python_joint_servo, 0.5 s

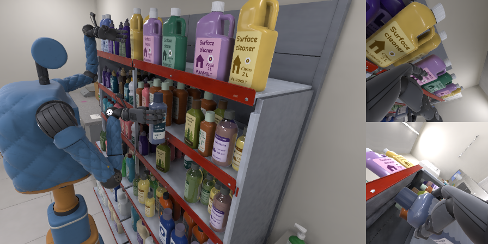R joints 25 12 -38 140 111 101 -58, 435 -253 1502, 99 -12 6, -13 -99 3, 74, tips 17 4 125, 28 96 126, 6 91 126, -17 91 121. L joints 92 35 -15 105 92 -78 118, 380 137 1850, -9 -99 9, -97 11 23, 96, tips 17 13 122, 29 -106 123, 6 -107 125, -18 -107 121. Torso joints 677. Camera -11 -1023 1812, 57 73 -38, 80 -59 7
right.servo_j([0.431, 0.206, -0.666, 2.446, 1.937, 1.770, -1.004])
right.gripper.move(0.074)
right.move_thumb(0.017, 0.004, 0.125)
right.move_index(0.028, 0.096, 0.126)
right.move_middle(0.006, 0.091, 0.126)
right.move_ring(-0.017, 0.091, 0.121)
left.servo_j([1.601, 0.611, -0.270, 1.826, 1.601, -1.369, 2.065])
left.gripper.move(0.096)
left.move_thumb(0.017, 0.013, 0.122)
left.move_index(0.029, -0.106, 0.123)
left.move_middle(0.006, -0.107, 0.125)
left.move_ring(-0.018, -0.107, 0.121)
torso.move(0.677)

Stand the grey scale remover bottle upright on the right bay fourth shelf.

right.servo_j([0.136, 0.402, -0.625, 2.443, 2.011, 1.572, -0.663])
right.gripper.move(0.058)
right.move_thumb(0.020, 0.032, 0.125)
right.move_index(0.030, 0.084, 0.128)
right.move_middle(0.005, 0.079, 0.124)
right.move_ring(-0.019, 0.083, 0.122)
left.servo_j([1.600, 0.611, -0.270, 1.827, 1.601, -1.368, 2.066])
